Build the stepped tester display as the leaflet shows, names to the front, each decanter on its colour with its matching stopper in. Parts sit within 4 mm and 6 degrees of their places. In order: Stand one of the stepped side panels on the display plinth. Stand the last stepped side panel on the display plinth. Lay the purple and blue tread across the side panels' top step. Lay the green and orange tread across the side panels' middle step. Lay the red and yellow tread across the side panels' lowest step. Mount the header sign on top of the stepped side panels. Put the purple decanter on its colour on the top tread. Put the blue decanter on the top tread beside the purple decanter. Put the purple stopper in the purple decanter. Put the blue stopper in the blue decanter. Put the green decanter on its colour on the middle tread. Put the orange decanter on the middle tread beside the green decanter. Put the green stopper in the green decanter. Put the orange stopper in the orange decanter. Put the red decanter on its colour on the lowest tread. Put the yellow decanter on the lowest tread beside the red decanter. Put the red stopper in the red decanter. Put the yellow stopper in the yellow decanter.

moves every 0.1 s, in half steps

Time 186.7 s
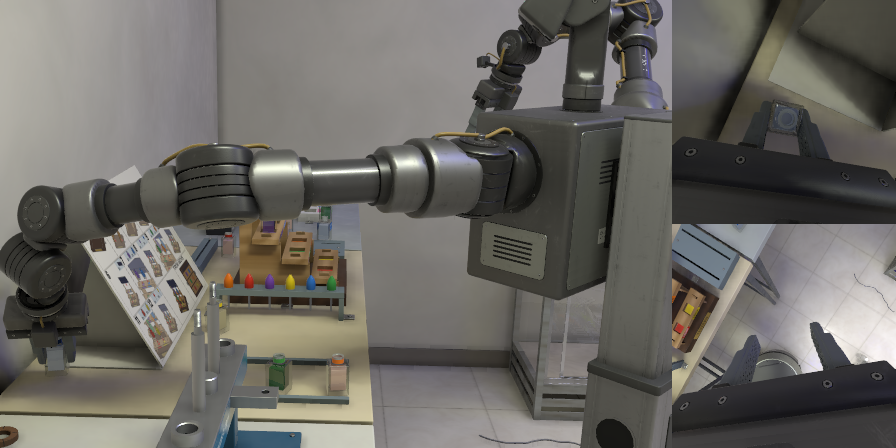C514 R584552688471591531573500569062e664486682 L394623526490586551598500519031e464546487

L503388500
L504370501500498500500
L507366501
L511368503500496500500
L516366504500494500500
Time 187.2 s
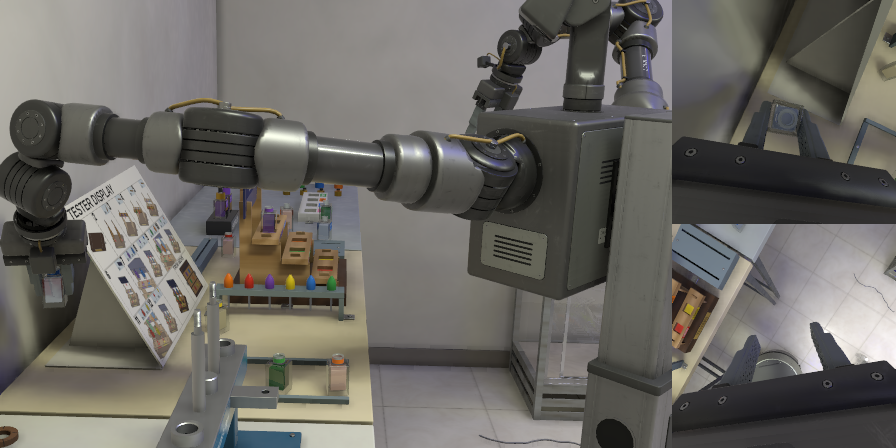C514 R584552688471591531573500569062e664486682 L395593526489586551598500521031e465533487

L524370505500488500500
L531378506500484500500
L542406506500478500500
L552434513500472497500
L560464536500460497500
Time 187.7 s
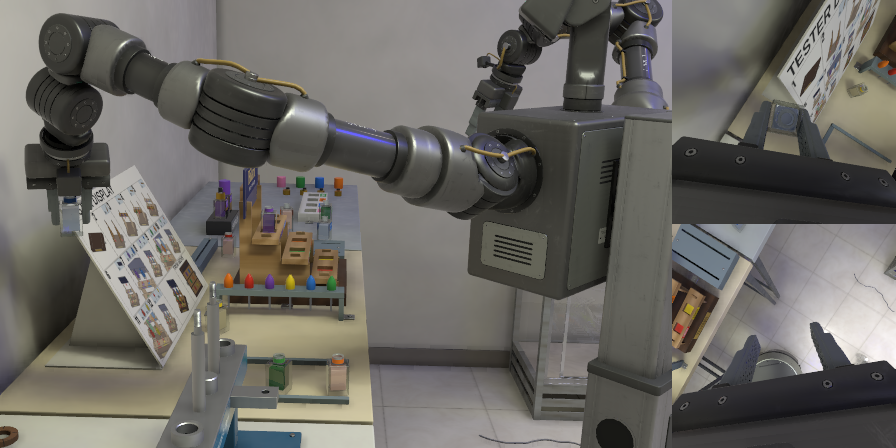C514 R584552688471591531573500569062e664486682 L403568528481586548593500536031e472524477

L561472563501448499500
L555476591500442500500
L548472609500440500500e494456531
L541472622500440500500e488422565
L534474623501442499500e485410590
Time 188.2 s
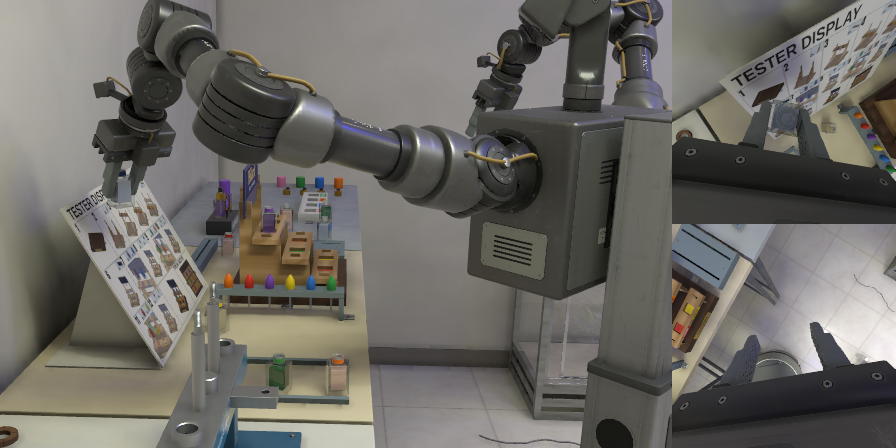C514 R584552688471591531573500569062e664486682 L416561549461586534566501575031e473519478

L528476621501444499500e484408619
L524476622501446499500e495400639
L527476622501446499500e509400656
L530474622501450499500e523406664
L535472622501454501500e535422667
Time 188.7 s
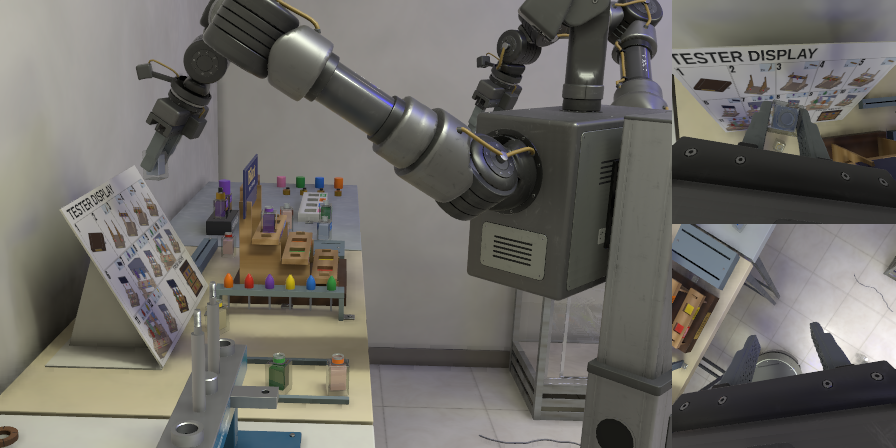C514 R584552688471591531573500569062e664486682 L422556579451586514526500596031e473496512

L541472619501460501500e547434666
L547476617500466500500e557450659
L551476615500470500500e560468653
L557478612500478500500e569480642
L564478614501484501500e575488631
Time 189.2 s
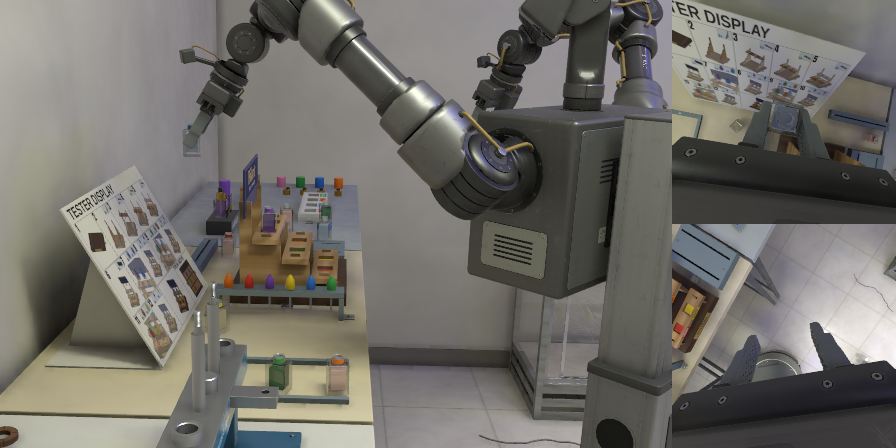C514 R584552688471591531573500569062e664486682 L434550608449586499498500600031e487485551

L569476611501492501500e576496618
L575478608e581498608
L578484606500502500500e582504599
L581496603500506500500e578514591
L577522599500508500500e563530581
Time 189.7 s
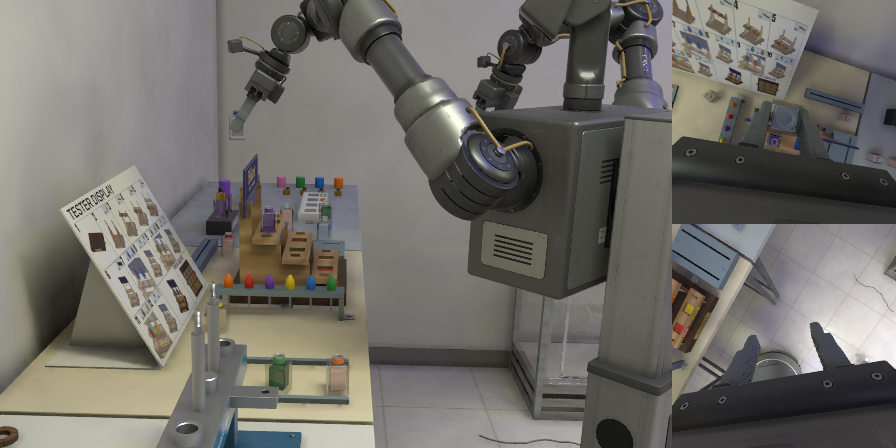C514 R584552688471591531573500569062e664486682 L452546635449586498496500600031e507485578

L570548591500508500500e547542574
L554578578500506500500e525550563
L542602563500506500500e505556551
L525618543e488560539
L515626530e477566531
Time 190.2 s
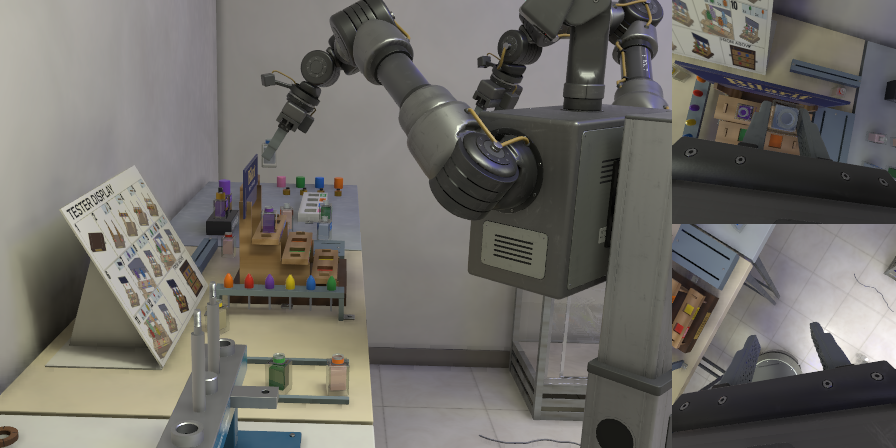C514 R584552688471591531573500569062e664486682 L465566653448586500501500600031e512498593

L505620517503502500500
L503614511
L499586504
L499562501500500500500
L499530499
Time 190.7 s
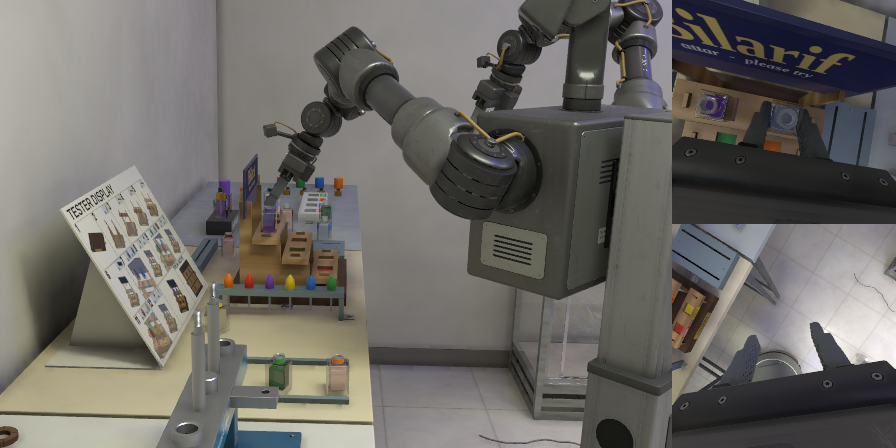C514 R584552688471591531573500569062e664486682 L465591656448586502502499600031e506511597

hold
hold
hold
hold
L500502500
L501504501
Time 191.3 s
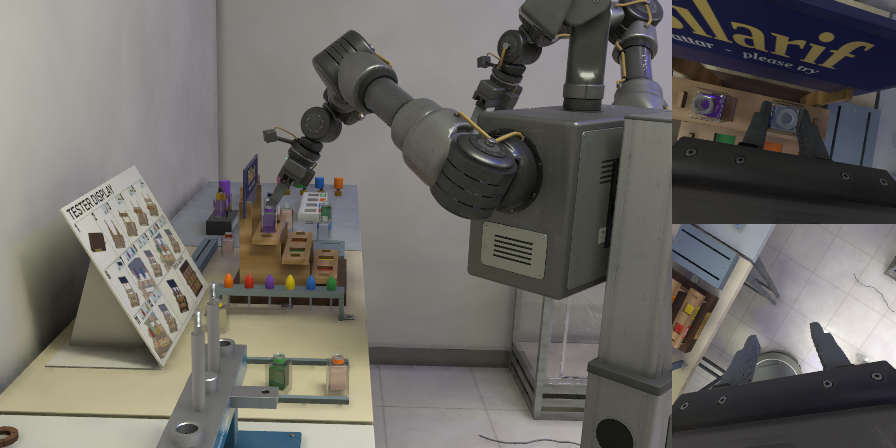C514 R584552688471591531573500569062e664486682 L465592656448586501502499600031e506512598

L503508500499500499500
L503510500
L501510499
L500510500
L500508500
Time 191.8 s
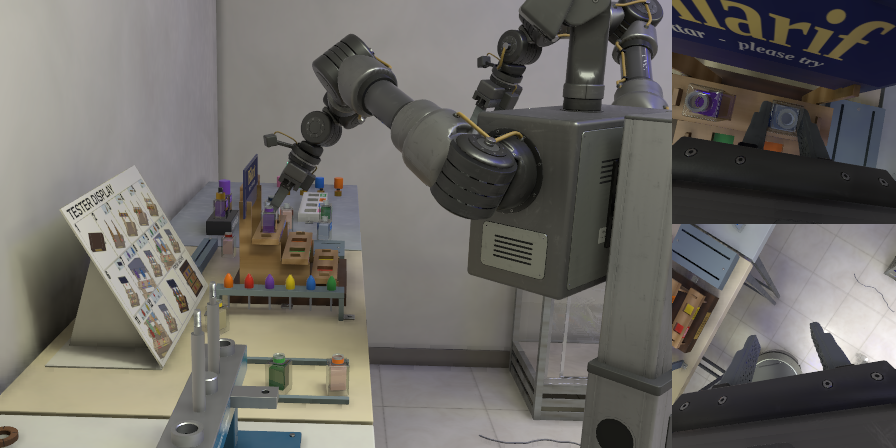C514 R584552688471591531573500569062e664486682 L466595656449586501502500600031e506514598

L500508500
L500506500
L501504499
hold
hold
hold
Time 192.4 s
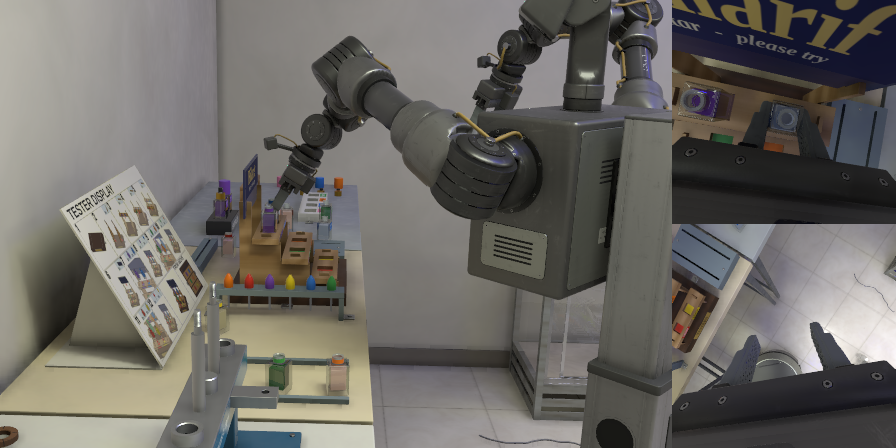C514 R584552688471591531573500569062e664486682 L466596656449586501502500600031e505515599

hold
R490500498499500499500 L500500500500500500516
R475502497497500497500 L499496499
R452518497496500496500 L499476499
R434538495494500494470 L499450496500502500528
R418558493493500493500 L502420490500504500500
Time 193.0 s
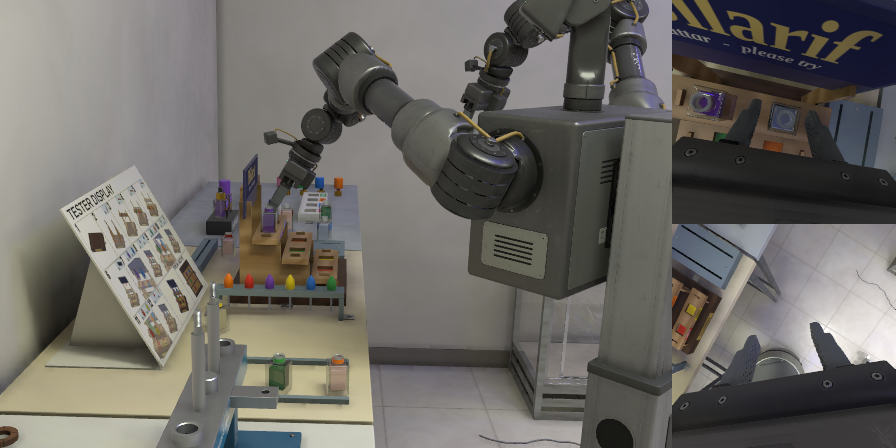C514 R576555688474592528573500569062e654485683 L466592656449586501502500600061e506512598

R414572492492500491500 L504400482500506500500
R427590493493500493500e401530519 L506388469499510499500
R444602494494500497500e416542523 L506386452500516497500e494408428
R465604495e437550528 L512394435500522497500
R480600497497500500500e452552528 L517402420500526497500
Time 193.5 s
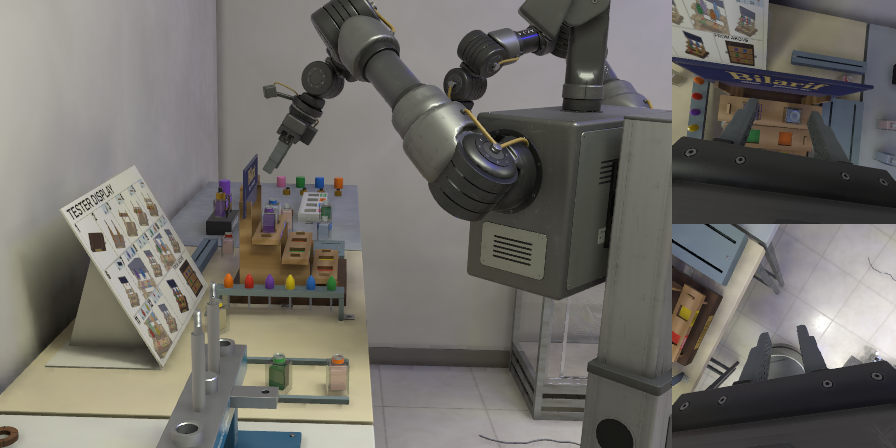C514 R560577686479595523573500568032e630493688 L467566647450586507513500599061e505492583

R490580498 L520422403499532496500
R496554499 L520438394497536494500
R499526499 L520452386497538494500
L521462381497538494500
L523470380497540494500e464478345
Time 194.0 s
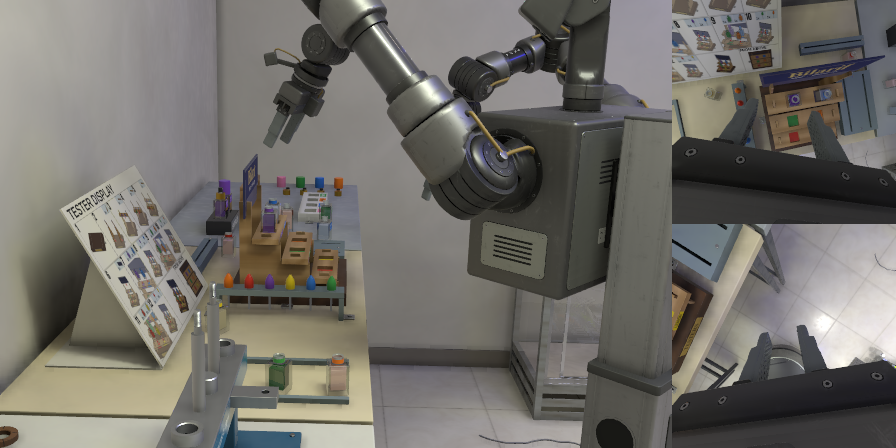C514 R559590686479595522573500569032e626500691 L472551622457588520542500591061e495477548

L524474379497540494500
L525476380496540493500
L523482389494538494500
L518498407496532496500
L514518434497522497500
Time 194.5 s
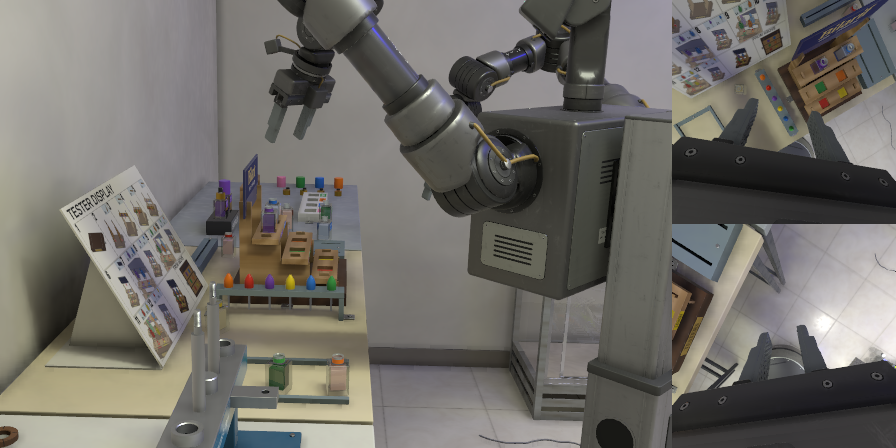C514 R559590686479595523573500569032e626500691 L478545594468590530569500573061e488478513

L509536463497512497500
L503540486e486516486
L500528497499502499500
L500512500
hold
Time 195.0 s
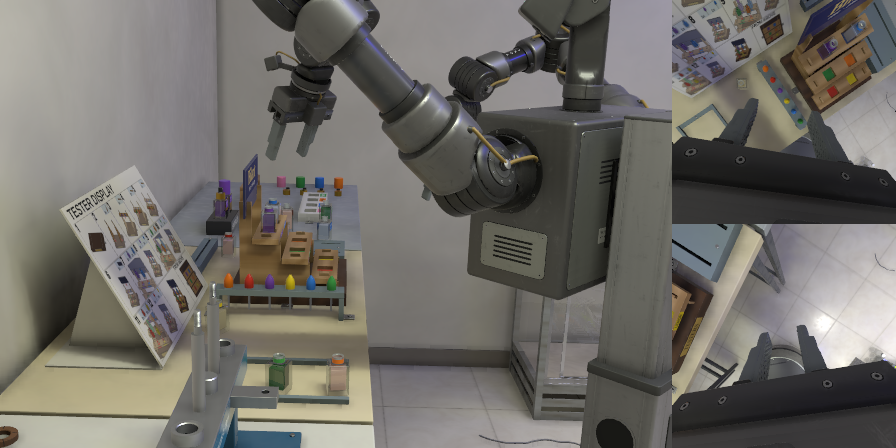C514 R559590686479595522573500569032e626500691 L479552589471590531573500568061e485482507

hold
hold
B500500503
B500500510
B500500522
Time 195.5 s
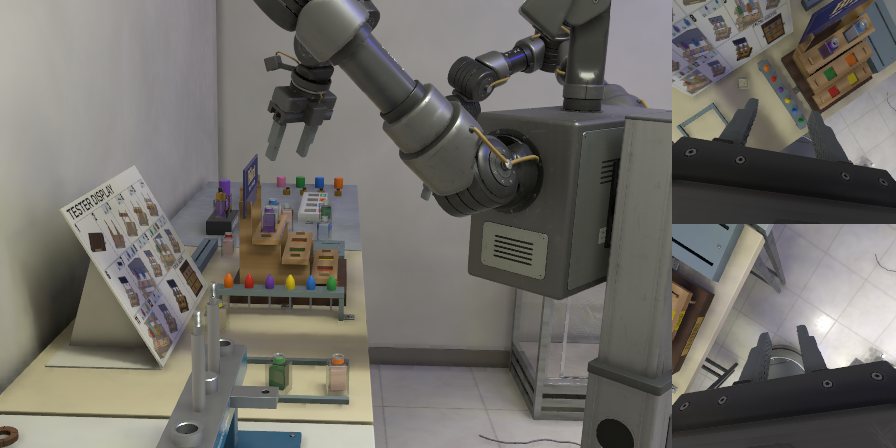C514 R557590686478595522572500569032e625500691 L479552588471591531572500569061e486482506

R497500497 L499500496 B500500534
B500500546
B500500555
B500500563
B500500570
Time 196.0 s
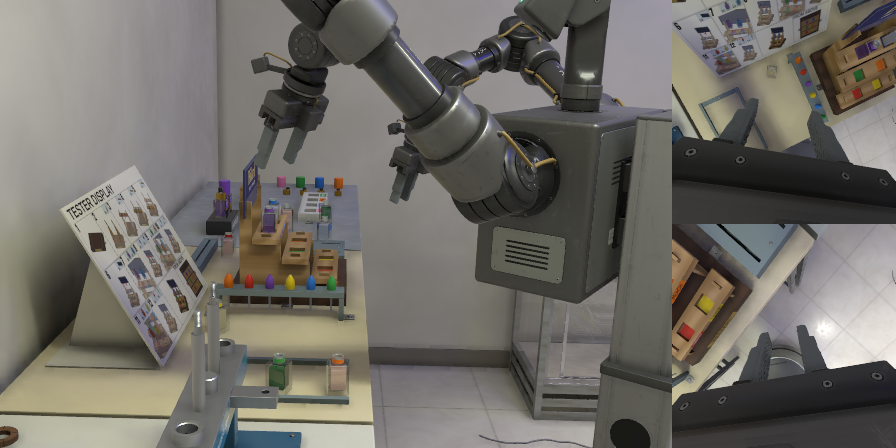C514 R536590675475595518559500580032e601500692 L475552564466591525559500580061e496482485

L501498499 B501500576
R500498497 B501500580
L500500497 B501500582
R499500499 B501500583
B501500579
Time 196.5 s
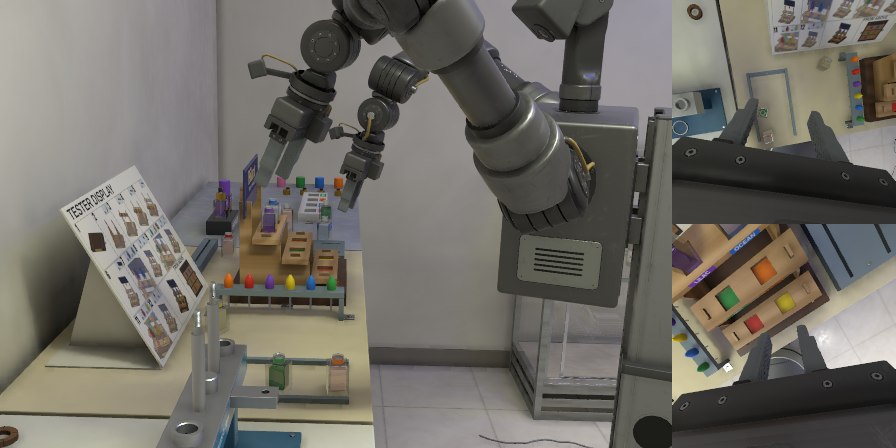C514 R505590648471595511534500594032e563500683 L478552525460591515534499594061e520482455

B501500577
B501500571
B502499563
B501499557
B501499547
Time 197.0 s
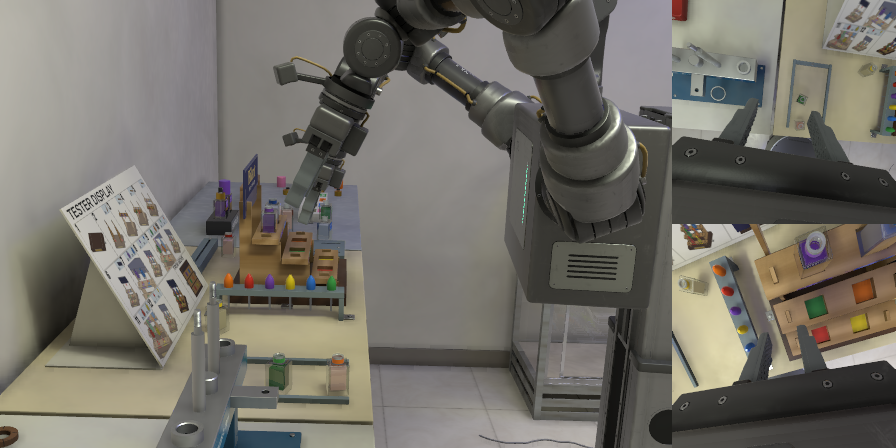C514 R485590619469595503510500600032e532500667 L489552493458591505510499600061e548482436

R501500501 B501499535
R503498503 L500498503 B501499522
B501499512
R500500506 L499500507
hold
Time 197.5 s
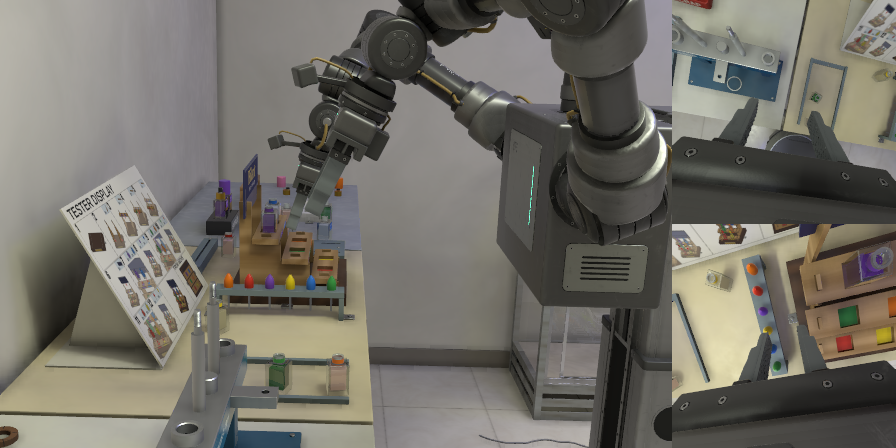C514 R480590609469595501502500600032e524500661 L494552484457591501502500600061e556482432

hold
R501500499
hold
hold
hold
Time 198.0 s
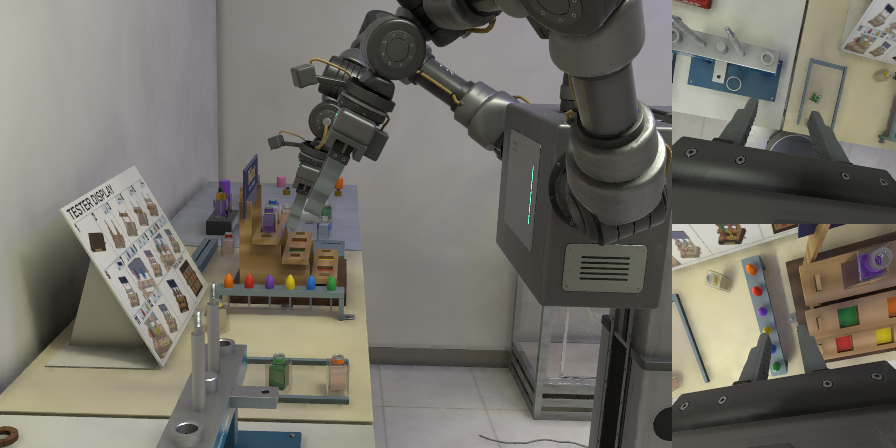C514 R480590609469595501502500600032e524500661 L494552484458591501502500600061e556482432

R489498489 B500500500
R478498474
R467512457
R460534450
R464566457
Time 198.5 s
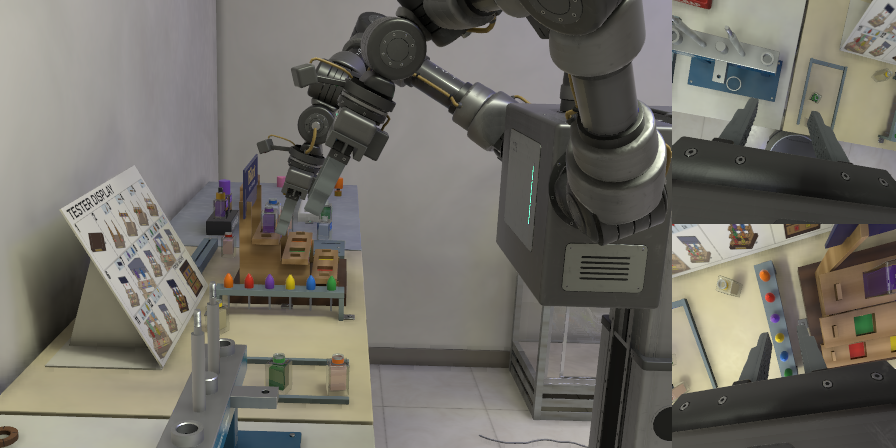C514 R475592602469595501502500600032e519502653 L494552484457591501502500600061e556482432

R475588471
R489584489
R496562496e479538490
R500532500e492516497
hold
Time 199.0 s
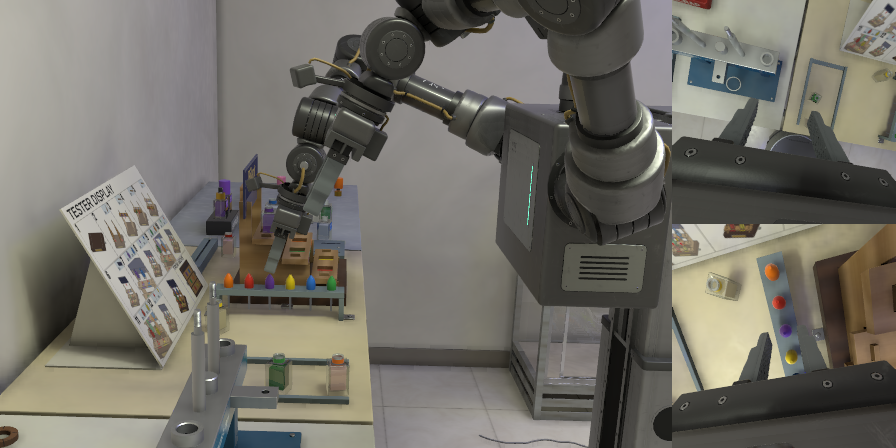C514 R471609599469595501502500600032e511513648 L494552485458591501502500600061e556482432

R501500499500498500500
hold
hold
hold
R501518501
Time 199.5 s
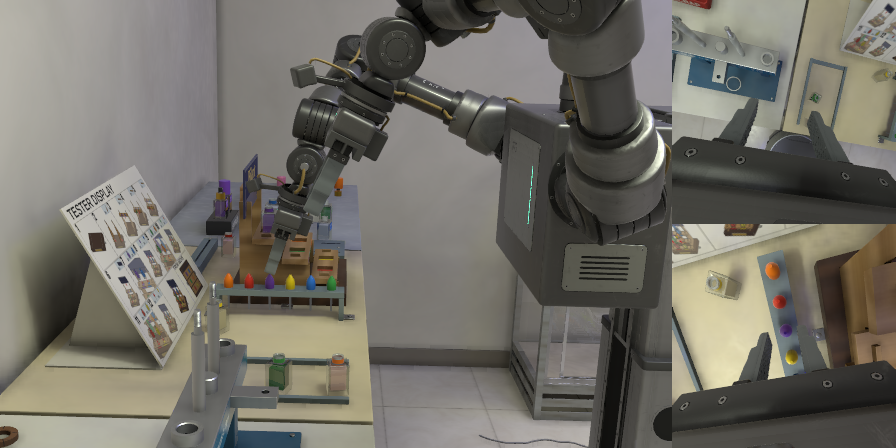C514 R471609598469595500501500600032e511513648 L494552485458591501502500600061e556482432

R501536501
R500544503
R499536501500500500468
R500522500
hold
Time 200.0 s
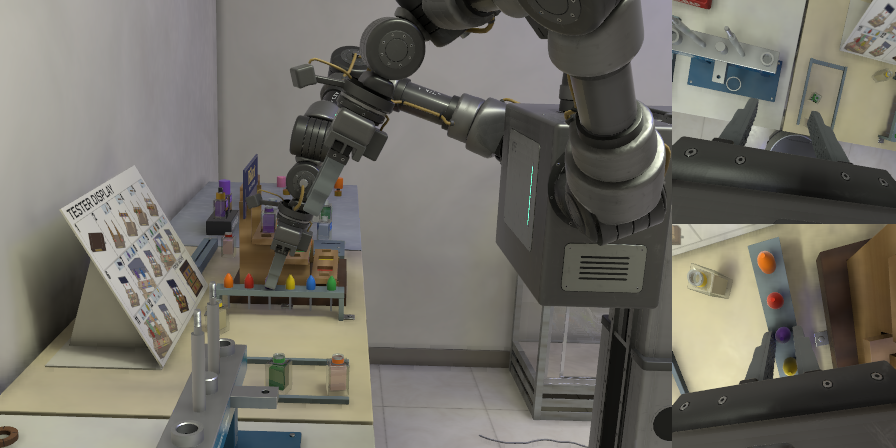C514 R471617599469595500501500600018e509519648 L494552485458591501502500600061e556482432

hold
R500496500
R500476500
R499446501
R500410503e528436506
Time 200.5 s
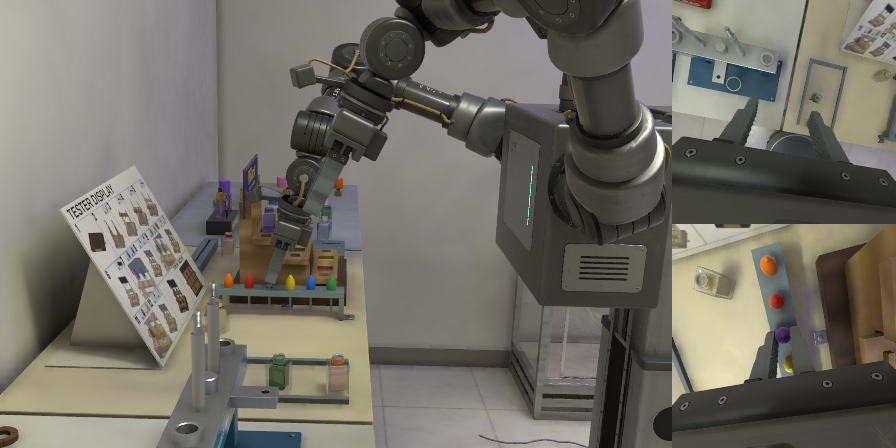C514 R471613599469595500501500600016e510516648 L494552485458591501502500600061e556482432

R501386507
R501372518
R500372534
R495386561
R493402588e563454562
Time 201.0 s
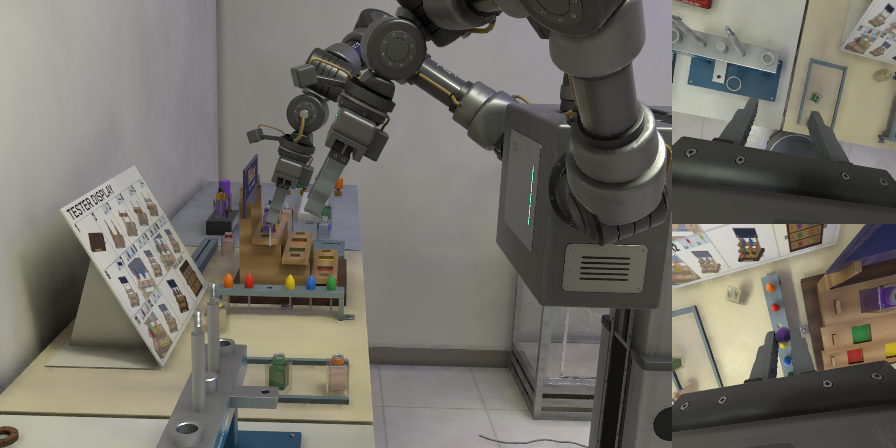C514 R471583605469595500501500600016e522499655 L494552484458591501502500600061e556482432

R492428612e564472574
R490448622e560488576
R492468614e549502567
R490478596e539506554
R491496562
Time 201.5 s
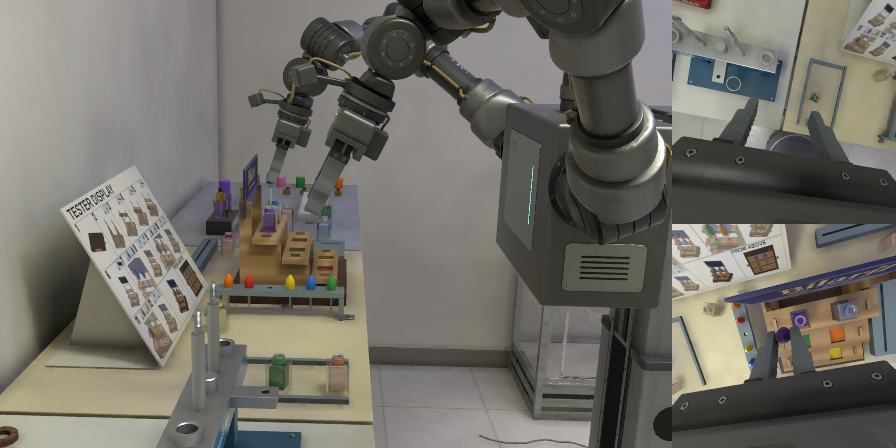C514 R469571632469595500501501600016e535496672 L494552485458591501502500600061e556482432

R493510532
R496512513
hold
hold
hold
R500506497
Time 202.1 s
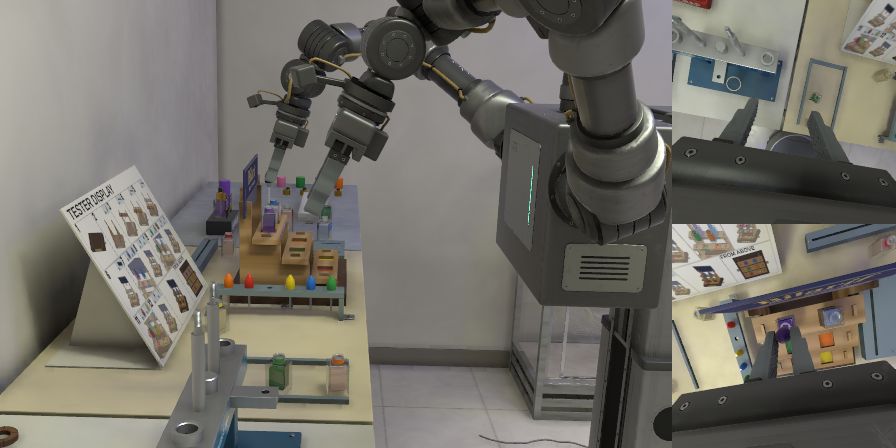C514 R468572636469595500501500600016e536498675 L494552485458591501502500600061e556482432

R499516496
R497530497
R499540499
R500544500
R501542501499500501500
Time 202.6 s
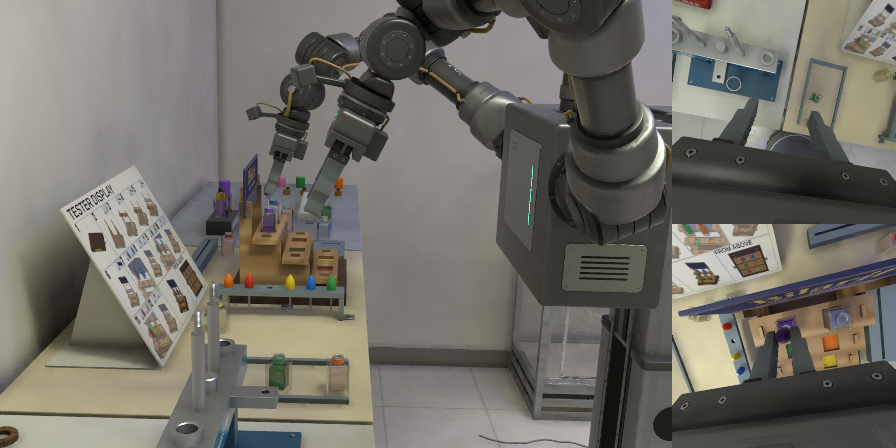C514 R467580636469595500501500600016e534501675 L494552485458591501502500600061e556482432

R501534501
R500526500
R500522500
R500528500
R499532501
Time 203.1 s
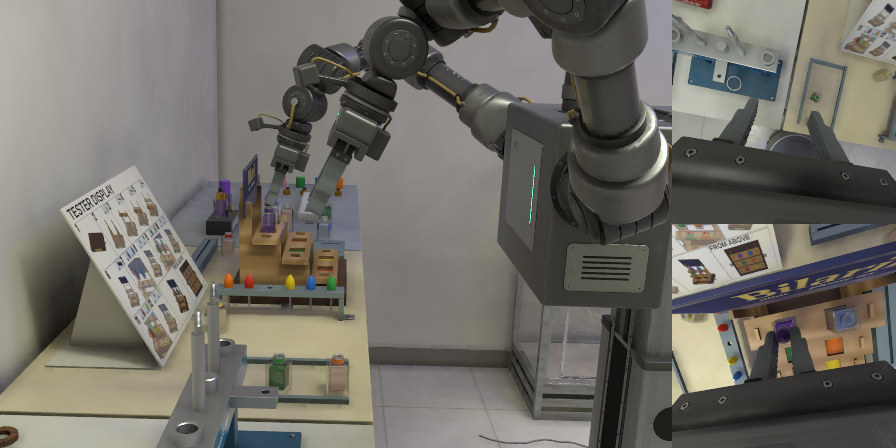C514 R468585636467595500501501600016e533505677 L495552484457590501502500600061e556482432

R499534501
R500532503
hold
hold
R499516504e496498493
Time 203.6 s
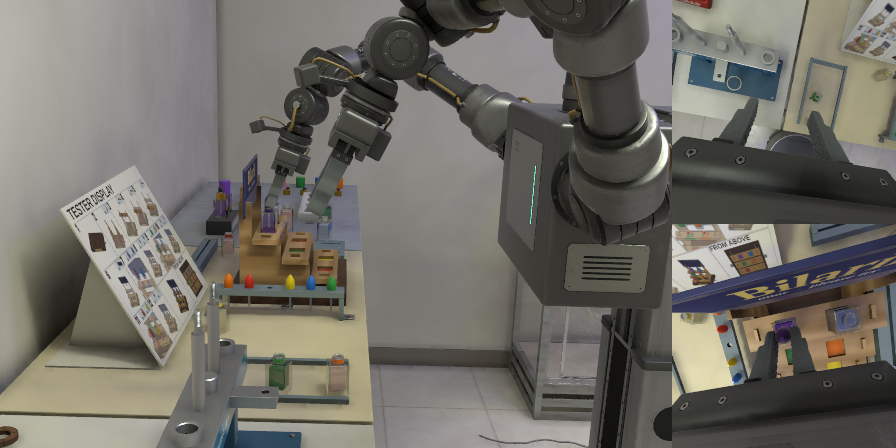C514 R468586635466594500501500600016e532506677 L495552484457590501502499600061e556482432

R499502504500500494515
R499500504
hold
hold
R504494499
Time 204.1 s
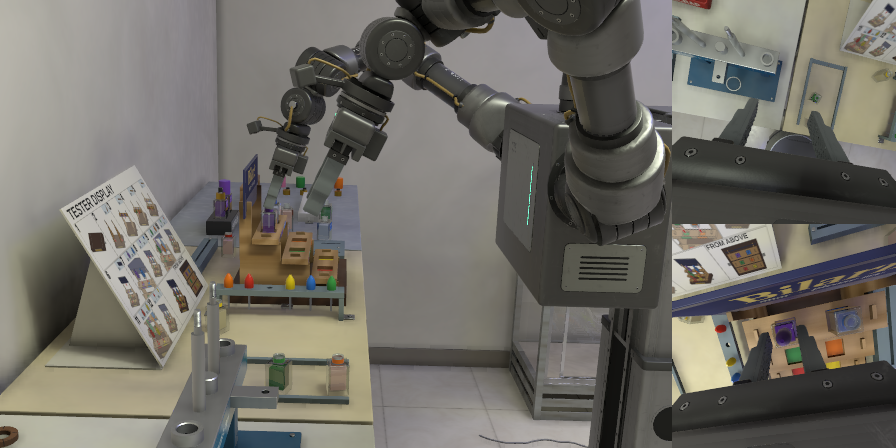C514 R467586636468595500501500600031e533504676 L494552485458591501502500600061e556482432

R504478499
R506460497
R517450492
R536454485
R558480474
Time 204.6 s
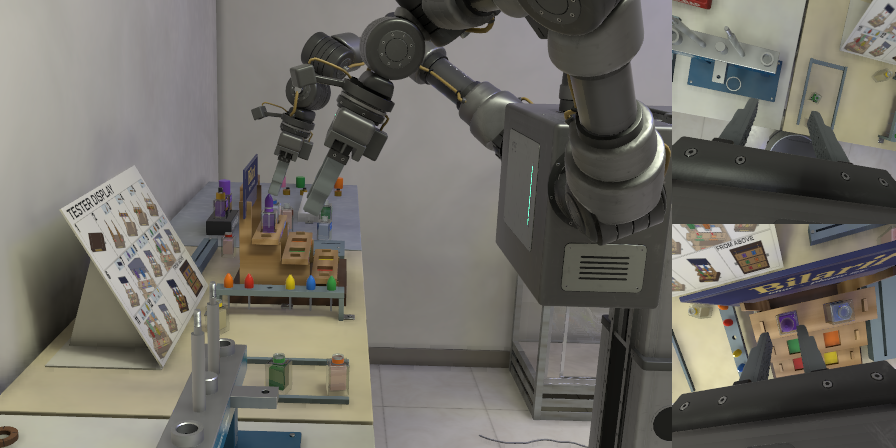C514 R471577634468595500501501600031e536500676 L494552485458591501502500600061e556482432

R574510467
R580538453e500496497
R577556442e483498480
R563566422e458500454
R544566410
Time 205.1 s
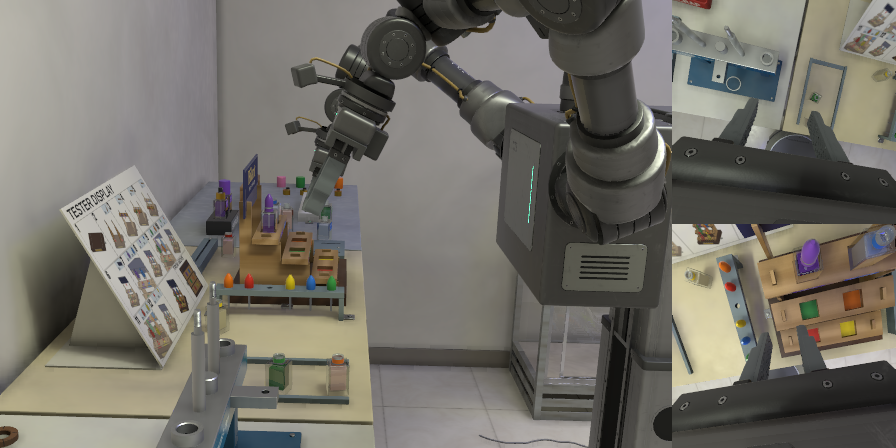C514 R489586622468595500502500600031e534499673 L494552485458591501502500600061e556482432

R521564398
R507564398
R500568411
R499570434e442538420
R499564462e458538449
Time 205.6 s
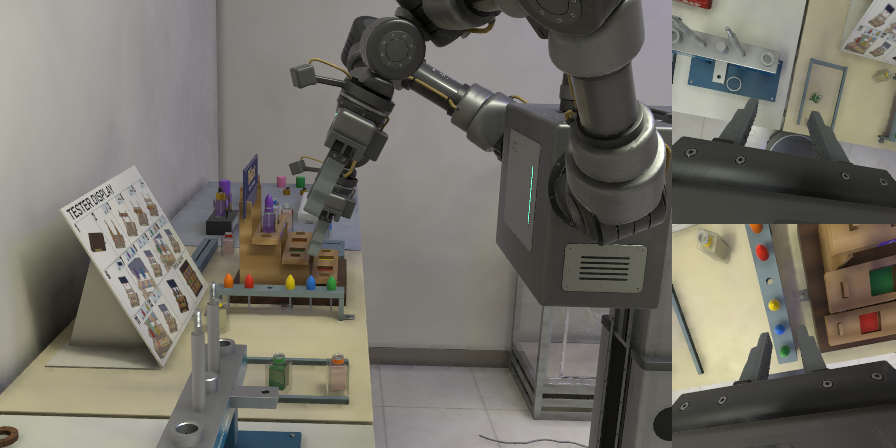C514 R491602600469595501502500600031e517505651 L494552484458591501502500600061e556482432

R500548486
R500528497
hold
hold
hold
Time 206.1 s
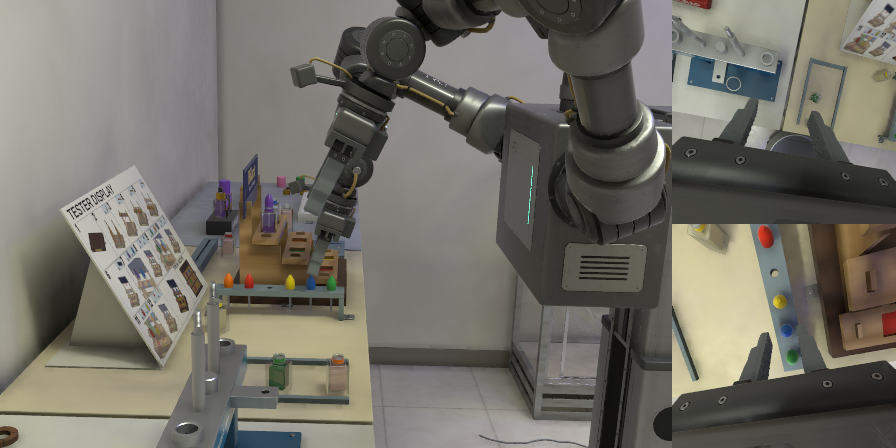C514 R491609598468595500502500600031e513509648 L494552485458591501502500600061e556482432

R501516501501500499500
R500534503
R500542503
R500536503500500500468
R501522501
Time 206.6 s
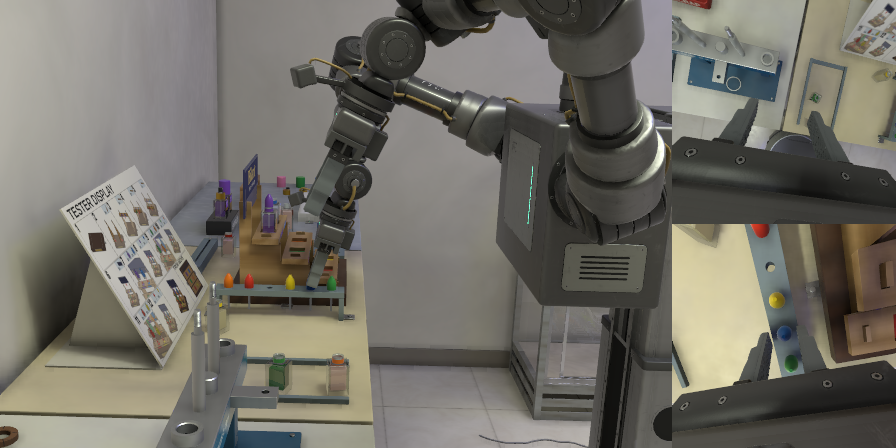C514 R491616598469595501502500600031e510515647 L494552485458591501502500600061e556482432

hold
R500500500
hold
hold
R500496500
R500476500
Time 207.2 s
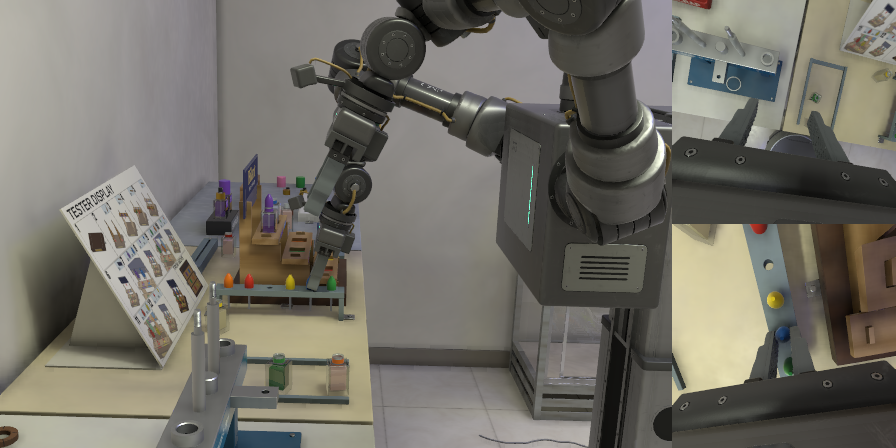C514 R491617598469595501502500600016e510516647 L494552485458591501502500600061e556482432

R500450500
R501418501e535434513
R500394506e549418519
R494380520e560418536
R487384538e567432552
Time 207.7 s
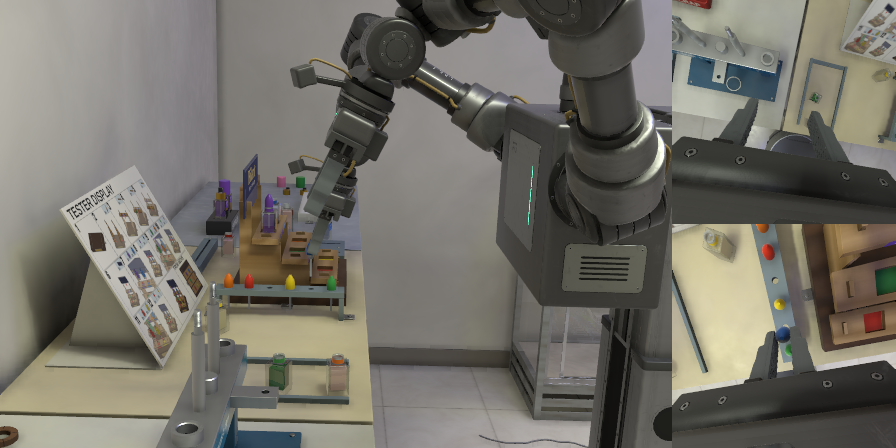C514 R491597600469595501501500600016e519501652 L494552484458591501502500600061e556482432

R475396563e570452569
R466412583e568472576
R461432600e560490579
R458450608e554504576
R455464614e547514571
